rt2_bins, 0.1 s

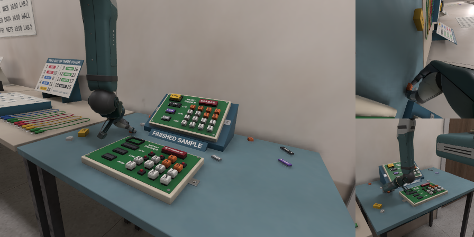R 536 258 15, 72 -19 -67, 25 97 0, 10, tips 16 30 125, 15 65 126, 6 44 74. Base. Camera 63 -249 272, 82 50 -29, 53 -85 5

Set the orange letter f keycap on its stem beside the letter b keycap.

0 128 128 128 128 129 127 247 128 129 128 128 127 128 128 128 128 128 128 128
